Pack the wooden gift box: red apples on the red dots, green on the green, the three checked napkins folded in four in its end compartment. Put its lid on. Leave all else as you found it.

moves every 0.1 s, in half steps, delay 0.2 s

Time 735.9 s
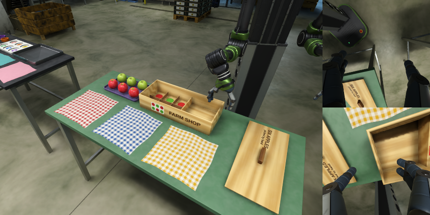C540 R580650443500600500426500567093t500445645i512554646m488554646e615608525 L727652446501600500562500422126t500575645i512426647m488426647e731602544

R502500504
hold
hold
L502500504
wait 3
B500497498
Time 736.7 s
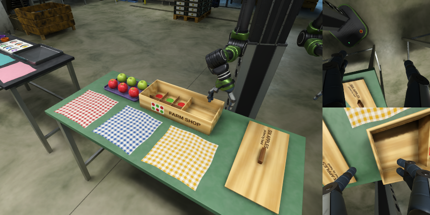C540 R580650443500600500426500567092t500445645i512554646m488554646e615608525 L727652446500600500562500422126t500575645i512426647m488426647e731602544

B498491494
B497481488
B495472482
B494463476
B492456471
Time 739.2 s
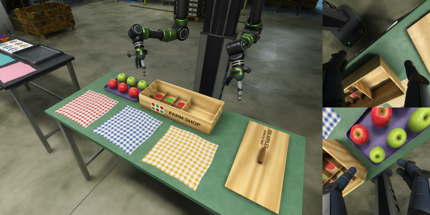C540 R470650532500600500460500592092t500445645i512554646m488554646e535608593 L605652475500600500525500403126t500575645i512426647m488426647e648602563

R501564502
R503574501
R504578500
R504574500
R503566501
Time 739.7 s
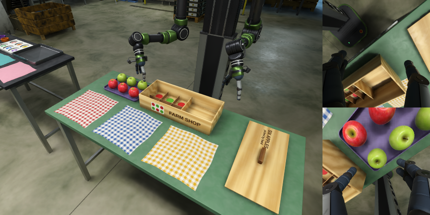C540 R469661532500600500460500592091t500445645i512554646m488554646e535608594 L604652475501600500525500403126t500575645i512426647m488426647e648602563

R501556502
R501542502
R501528502
R503514501
hold
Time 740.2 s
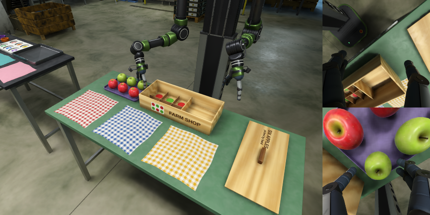C540 R469676532500600500460500592091t500445645i512554646m488554646e535608593 L605652475500600500525500403126t500575645i512426647m488426647e648602563

hold
R501500502
hold
Rt500505500i500495500m500495500
hold
Rt500505500i500494500m500494500
Rt500505500i500495500m500495500
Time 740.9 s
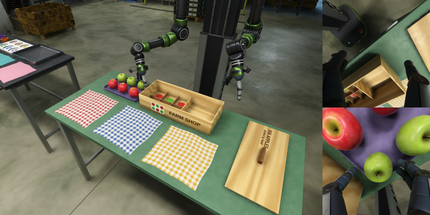C540 R470678532500600500460500592091t500446645i512553646m488553646e535608593 L605652475500600500525500403126t500575645i512426647m488426647e648602563

Rt500505500i500495500m500495500
Rt500505500i500495500m500495500
Rt500505500i500495500m500495500
Rt500505500i500495500m500495500
Rt500505500i500495500m500495500
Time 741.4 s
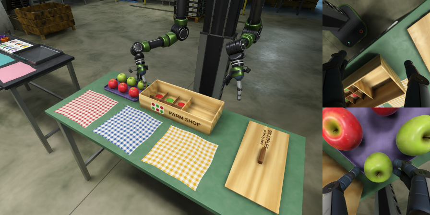C540 R470678532500600500460500592074t500454645i512545646m488545646e535608593 L605652475500600500525500403126t500575645i512426647m488426647e648602563

Rt500505500i500495500m500500501
Rt500505500i500495500m500501500
Rt500505500i500495500
Rt500501500i500501500
Rt500504500i500496500m500496500
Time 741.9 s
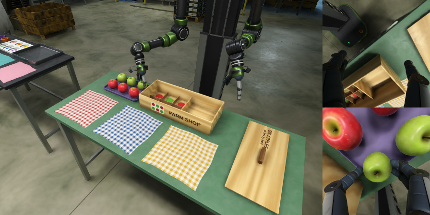C540 R469678532500600500460500592061t500462645i512538646m488542647e535608593 L605652475500600500525500403126t500575645i512426647m488426647e648602563

Rt500509498i500492499m500492499
Rt500513497i500488498m500489499
hold
Rt500513498i500487498m500489499
hold
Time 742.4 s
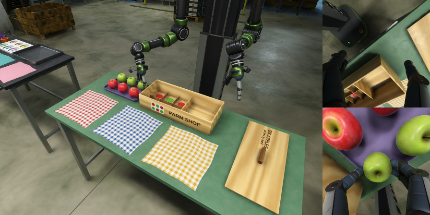C540 R470678532500600500460500592057t500465645i512538646m488540646e535608593 L605652475500600500525500403126t500575645i512426647m488426647e648602563

Rm500489499
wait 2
R501490502
R501480502
R501462502500498500500
R500446500500496500500
R502426499502492499500
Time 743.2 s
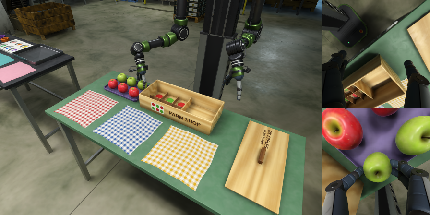C540 R470677532500600500460500592057t500465645i512537646m488540646e535608593 L605652475501600500525500403126t500575645i512426647m488426647e648602563

R502412499502492499500
R507404496500490500500
R516404492500488500500
R537418476500482500500
R561438461502476499500
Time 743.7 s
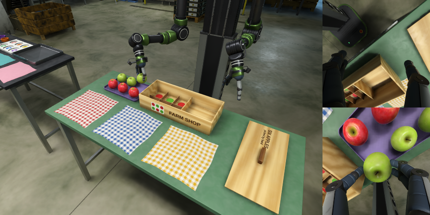C540 R470661531500600500455500589057t500465645i512537646m488540646e535608593 L605652475501600500525500403126t500575645i512426647m488426647e648602563

R580464446501472497500
R593482440499470498500
R597494435499470498500
R598498437499470498500
R597500435499470498500
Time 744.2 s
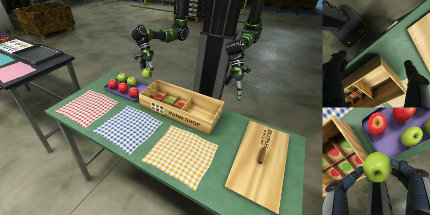C540 R482649522500600501440499580057t500465645i512537646m488540646e535608593 L605652475501600500525500403126t500575645i512426647m488426647e648602563

R597500435499470498500
R597500435499470498500
R595504436497472499500
R585522443497474499500
R571544454499478498500
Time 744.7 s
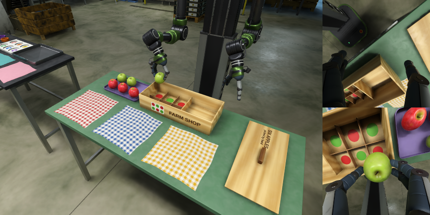C540 R504649508500600501423499564057t500465645i512537646m488540646e534608591 L605652475501600500525500403126t500575645i512426647m488426647e648602563

R546566471499486498500
R524578485
R508582498
R504578503498498501500
R502568504
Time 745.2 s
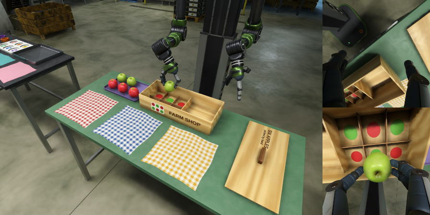C540 R517657498500600501415500553057t500465645i512537646m488540646e533608587 L605652475500600500525500403126t500575645i512426647m488426647e648602563

R502556504
R501542502
R501528502
R499514503
R499506503
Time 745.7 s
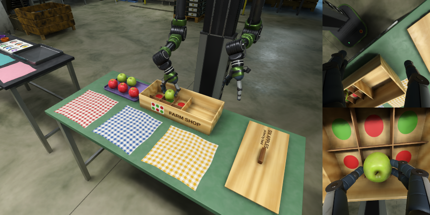C540 R518674498500600500414500552057t500465645i512537646m488540646e533608587 L605652475500600500525500403126t500575645i512426647m488426647e648602563

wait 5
R501496502
hold
hold
hold
Rt500510499i500490499m500492499
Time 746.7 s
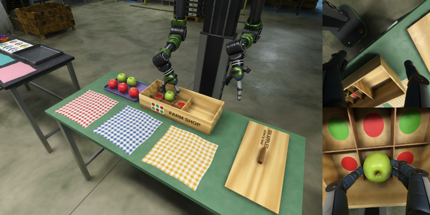C540 R517676498500600500415500552057t500465645i512537646m488540646e533608587 L605652475500600500525500403126t500575645i512426647m488426647e648602563

Rt500503500i500497500m500497500
Rt500499500i500501500m500501500
Rt500498500i500502500m500502500
Rt500497500i500503500m500503500
Rt500496500i500505500m500504500
Rt500489500i500509500m500509500
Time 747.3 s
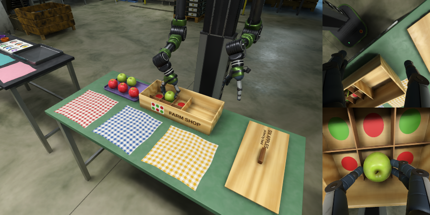C540 R517676498500600500415500552060t500463645i512539647m488541647e533608587 L605652475500600500525500403126t500575645i512426647m488426647e648602563

Rm500506500
Rm500503500
hold
hold
hold
R501492502
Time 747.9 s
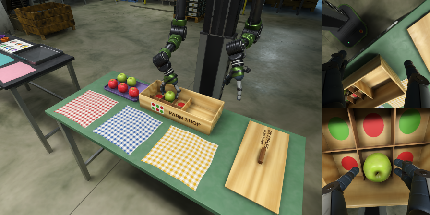C540 R517676498500600500415500552079t500451645i512548647m488549647e533608587 L605652475500600500525500403126t500575645i512426647m488426647e648602563

R501484502
R501468502
R501452502
R501430502
R496418505500502500500
R472418508500508500500
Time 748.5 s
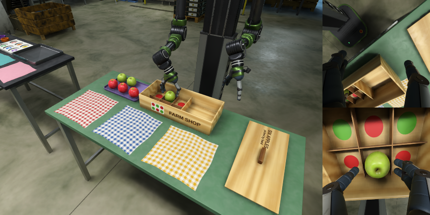C540 R517671498500600500415500552080t500451645i512548647m488549647e533608588 L605652475500600500525500403126t500575645i512426647m488426647e648602563

R446430513502514499500t500499500i500501500m500501500
R416454517502522499500
R399478522500528500500t500498500i500502500
R389494525500530500500
R384498525501530502500t500498500i500502500m500501500
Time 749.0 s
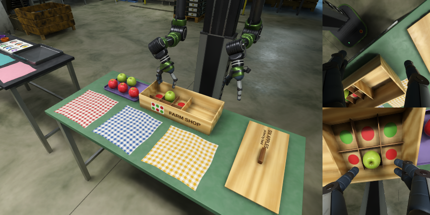C540 R510656500500600500419500558081t500451645i512548647m488549647e532608587 L605652475500600500525500403126t500575645i512426647m488426647e648602563

R384498525501530502500
R384498525501530502500m500502500
R386500524501530502500t500499500i500501500
R386500524501530502500t500499500i500502500m500502500
R386502524501530502500t500499500
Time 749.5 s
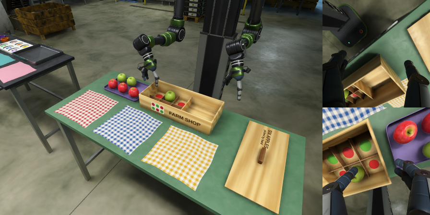C540 R484655505501600500434500575084t500449645i512550647m488550647e527608584 L605652475500600500525500403126t500575645i512426647m488426647e648602563

R392510523501530502500i500501500
R415534520499524503500
R444560514499516503500
R475578509
R490578503
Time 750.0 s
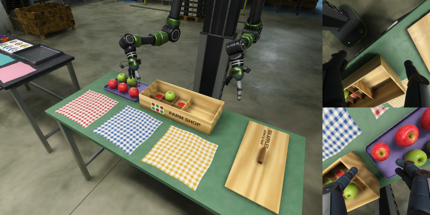C540 R460657509501600500452500588087t500448645i512552647m488552647e518606579 L604652475500600500525500403126t500575645i512426647m488426647e648602563

R501570502
R503560501
R503544501
R501530502
hold
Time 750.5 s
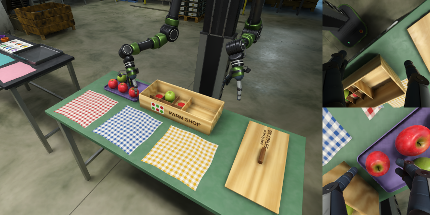C540 R457674510500600501455500589087t500448645i512552647m488552647e516605578 L605652475500600500525500403126t500575645i512426647m488426647e648602563

hold
R503500501
Rt500504500i500496500m500496500
Rt500505500i500495500m500495500
Rt500505500i500495500m500495500
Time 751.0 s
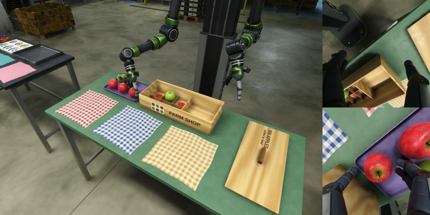C540 R457678510500600500455500589087t500448645i512552647m488551647e516605578 L605652475501600500525500403126t500575645i512426647m488426647e648602563

Rt500505500i500495500m500495500
R501498502t500505500i500495500m500495500
Rt500505500i500495500m500495500
Rt500505500i500495500m500495500
Rt500505500i500495500m500495500
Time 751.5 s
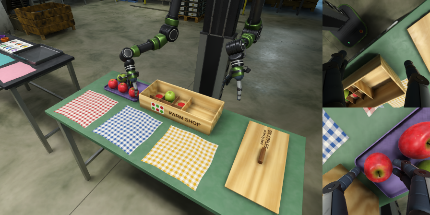C540 R457678510500600500455500589071t500456645i512544647m488544647e516605578 L605652475501600500525500403126t500575645i512426647m488426647e648602563

Rt500505500i500495500m500495500
Rt500505500i500495500m500495500
Rt500505500i500501500m500501500
Rt500502500i500498500m500498500
Rt500507499i500494499m500494499
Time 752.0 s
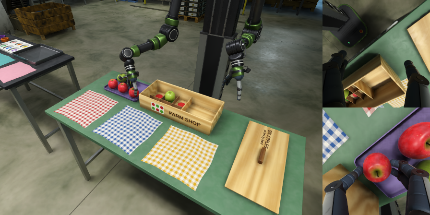C540 R457678510500600500455500589060t500462645i512539647m488539647e516605578 L605652475501600500525500403126t500575645i512426647m488426647e648602563

Rt500511498i500489499m500489499
Rt500513497i500488498m500488498
Rt500513497i500488498m500488498
hold
Rt500513498m500488499
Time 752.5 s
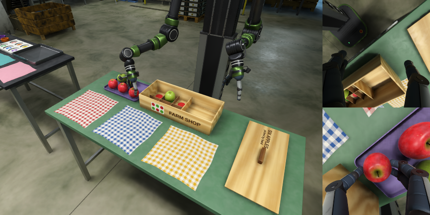C540 R457678510500600500455500589056t500464645i512538646m488538646e516605578 L604652475501600500525500403126t500575645i512426647m488426647e648602563

Ri500488499
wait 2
R501492502
R501482502
R501464502
R503448501
R503426501
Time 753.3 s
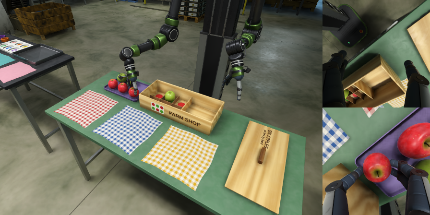C540 R457676510500600500455500589056t500464645i512537647m488538647e516605578 L604652475501600500525500403126t500575645i512426647m488426647e648602563

R502412499
R507402496500498500500
R517402489500494500500
R541418476501486497500
R566438458501480497500
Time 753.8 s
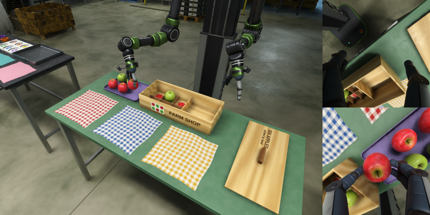C540 R457659510500600500455500589056t500464645i512537647m488538647e517606579 L605652475501600500525500403126t500575645i512426647m488426647e648602563

R586464445500474500500
R597482440500468500500
R602494437500466500500
R604498436499466498500
R604498436499468498500
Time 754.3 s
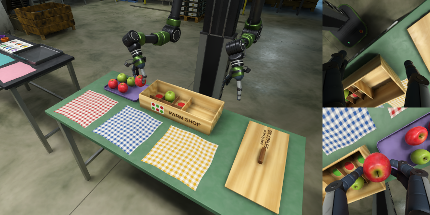C540 R471649501500600500442499581056t500464645i512537647m488538647e519606577 L604652475501600500525500403126t500575645i512426647m488426647e648602563

R602500437499468498500
R601502438499468498500
R597508440499468498500
R582530450500472500500
R562554463500480500500
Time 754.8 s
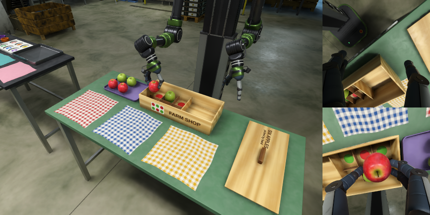C540 R495650485500600501422500562056t500464645i512537647m488537647e522605571 L605652475501600500525500403126t500575645i512426647m488426647e648602563

R537572480
R516578492497496499500
R504576500497498499500
R502570504
R500560504
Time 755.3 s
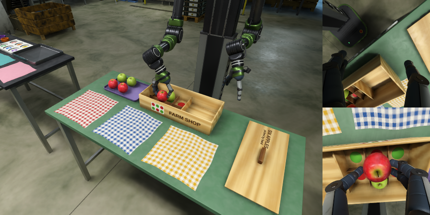C540 R505661478500600501415499553056t500464645i512537647m488537647e524604567 L605652475500600500525500403126t500575645i512426647m488426647e648602564

R501550502
R501538502
R501526502t500510499i500491499m500491499
R501514502t500503500i500497500m500497500
Rt500499500i500501500m500501500
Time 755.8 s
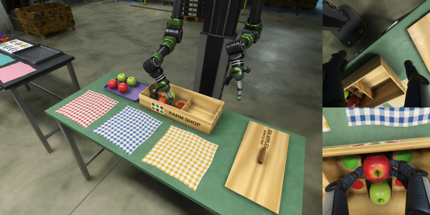C540 R506675478500600500415500552056t500464645i512537647m488538647e523604566 L605652475500600500525500403126t500575645i512426647m488426647e648602564

Rt500498500i500502500m500502500
Rt500497500i500503500m500503500
Rt500496500i500504500m500504500
Rt500492500i500507500m500507500
Rm500505500
